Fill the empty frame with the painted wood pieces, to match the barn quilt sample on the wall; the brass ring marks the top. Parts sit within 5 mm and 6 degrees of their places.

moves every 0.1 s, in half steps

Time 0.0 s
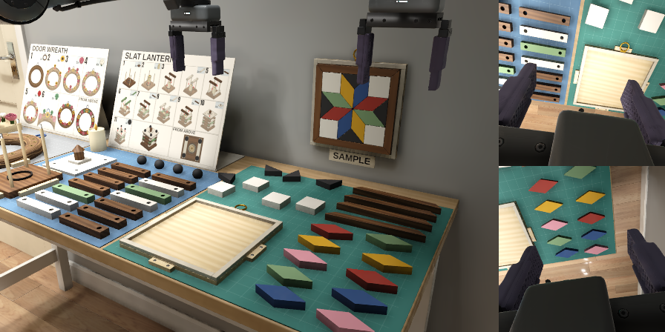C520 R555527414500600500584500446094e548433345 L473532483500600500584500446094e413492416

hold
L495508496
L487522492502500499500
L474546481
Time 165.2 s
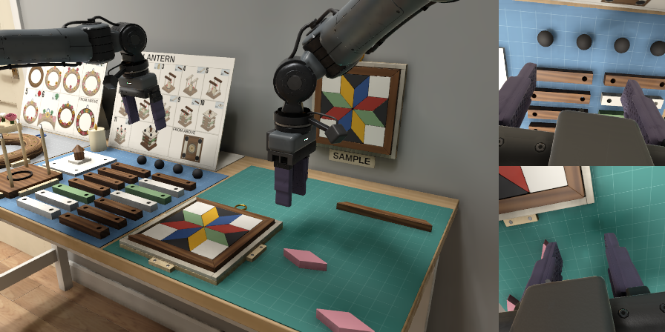C520 R522582433500600500554500584048e550483369 L434571520510599513579500438094e364516451

R612504543
R615508542
R615510542
R613512541
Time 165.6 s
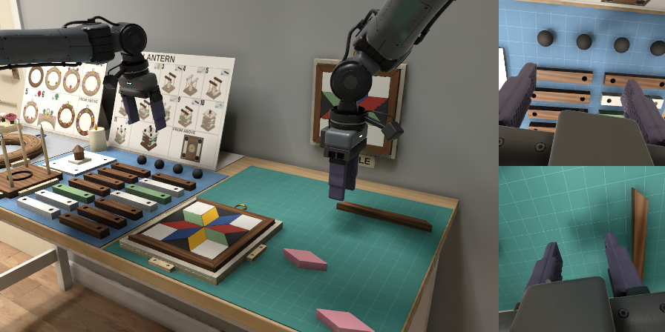C520 R548584443500600500554500584048e554481375 L434571520510599513579500438094e364516451

R609514540
R599514536
R575510529
R544506517
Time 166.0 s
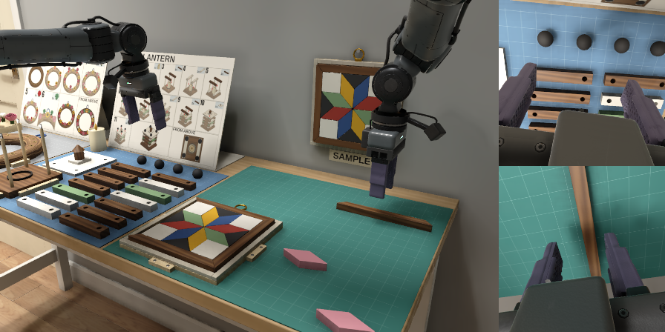C520 R567587450499600500554500584048e556484384 L434570521510599513579500438094e364516451

R520504507
hold
hold
hold
R500514500500500500484
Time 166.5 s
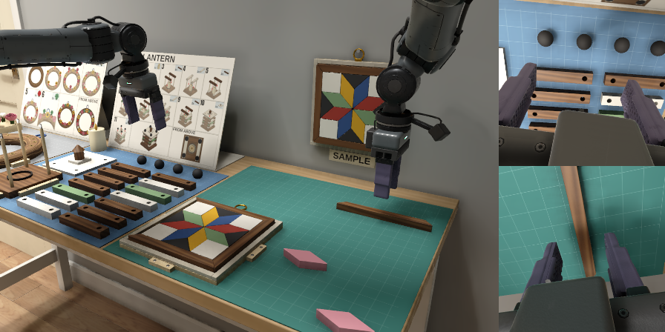C520 R568587450500600500554500584048e556484385 L434571520510599513579500438094e364516451

R500530500
R498544499
R498548499
R500538500
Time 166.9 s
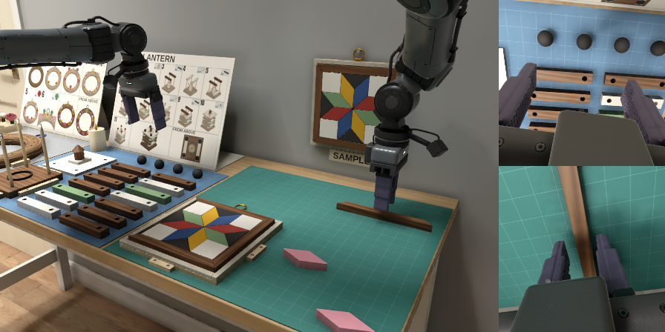C520 R568596450499600500553501584032e554488388 L434571520510599513579500438094e364516451

R502522501
R502510501
hold
hold
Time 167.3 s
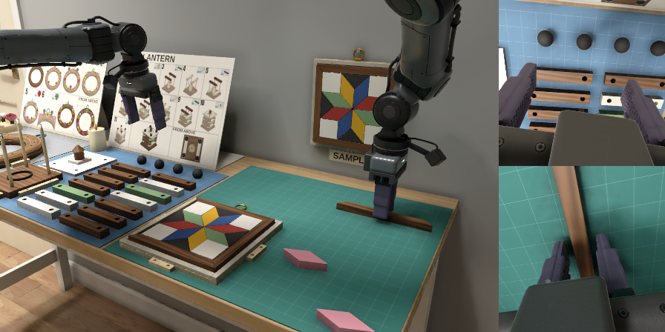C520 R568599450500600500554500584032e553489389 L434570520510599513579500438094e364516451

hold
R501500498501500498476
hold
R498500499
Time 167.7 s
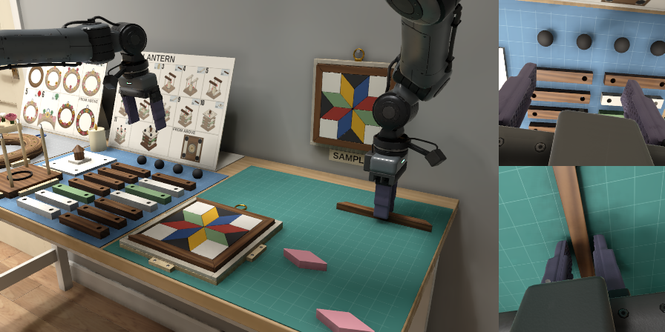C520 R568599450500600500553500584019e553489389 L434571520510599513579500438094e364516451

hold
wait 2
R500498500500500500492
R500492500
R500482500
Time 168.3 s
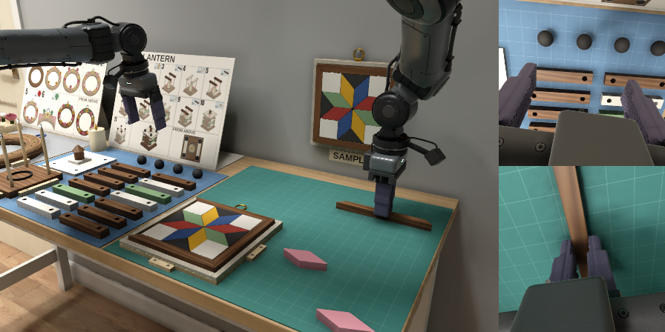C520 R568598450500600501553499585016e553489388 L434570520510599513579500438094e364516450

R500474500
R494468498499502502500
R472466498499512502500
R448470497500522500500
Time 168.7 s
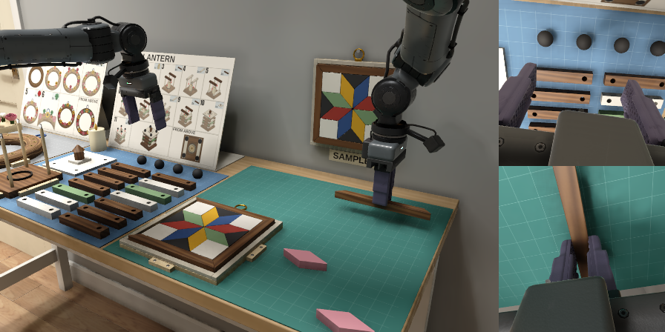C520 R566591450500600500557500582016e554486385 L434570520510599513579500438094e364516450

R417480495500534500500
R395484496500542500500
R385488497499546502500
R386490495499548502500
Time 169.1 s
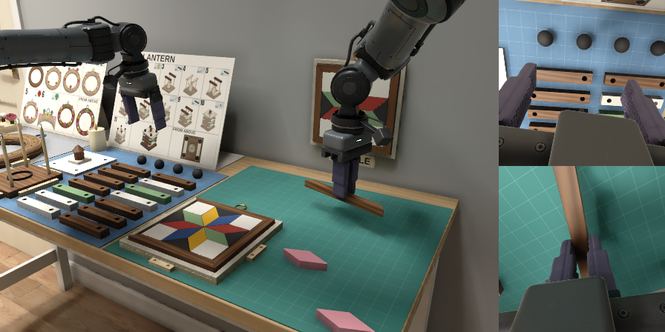C520 R544587449500600500579500561016e550489380 L434571520510599513579500438094e364516450

R387490493500548500500
R384492494500548500500
R383496495499548502500
R383500495499546502500
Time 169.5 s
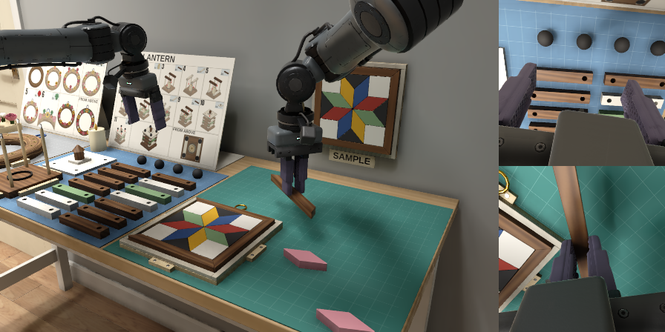C520 R518586448500600500596500528016e541497378 L434571520510599513579500438094e364516451

R384502494500546500500
R384504494500548500500
R386506495500548500500
R386510495500546500500
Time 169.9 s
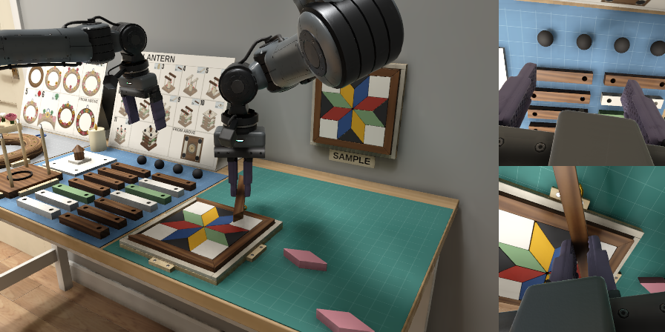C520 R492586446500600500600500492016e526507378 L434570520510599513579500438094e364516451

R384512494500546500500
R387512493500546500500
R394512494500544500500
R410512495502538501500
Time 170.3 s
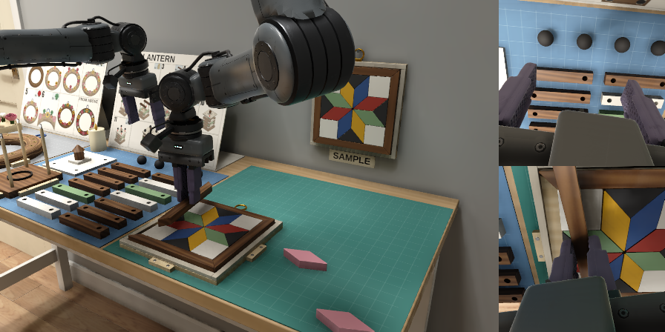C520 R467589445501600499591499458016e515512378 L434571520510599513579500438094e364516451

R438508498502524501500
R470504498502512501500
R488502499
R499500502500502500500
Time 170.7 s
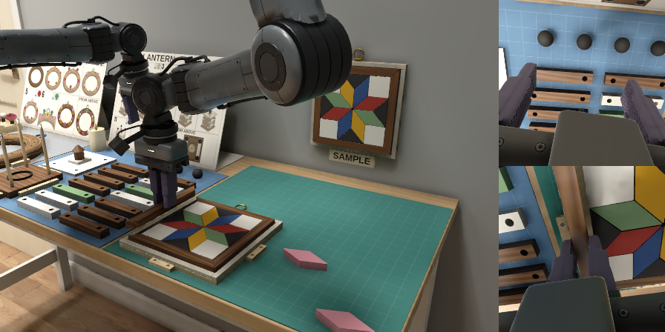C520 R458591445500600500585500447016e515513382 L434570520510599513579500438094e364516451

hold
hold
R500506500
R500514500
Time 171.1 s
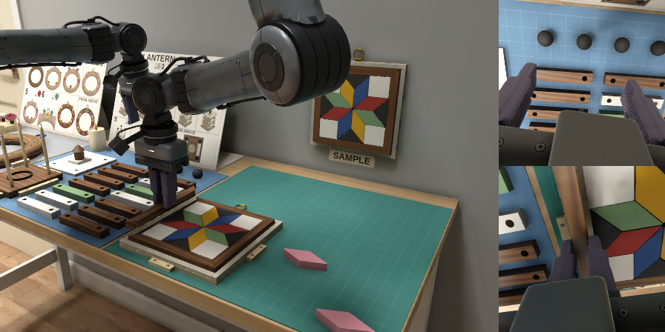C520 R458591445500600500584500446016e515513382 L434571520510599513579500438094e364516450

R500518500
R502516501
R502510497
R505504496
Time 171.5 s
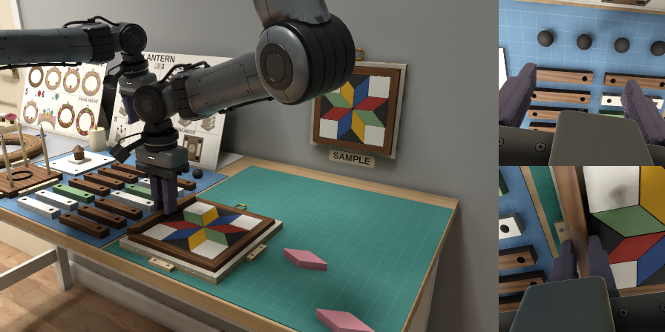C520 R458594445500600500584500446016e517513385 L434570520510599513579500438094e364516451

R505502496
Re505500503
R500502500
R502502501
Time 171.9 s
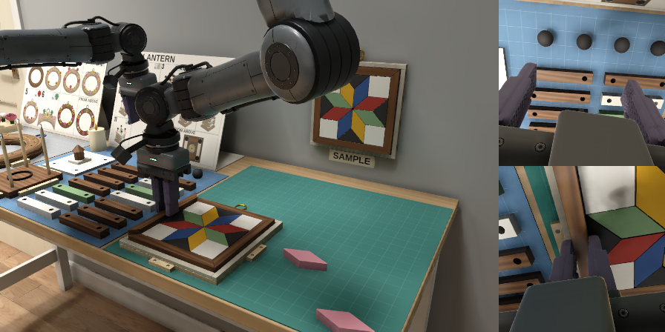C520 R459595444500600500584500446016e518513385 L434570520510599513579500438094e364516450

R501506498
R500508497
R500504500
hold
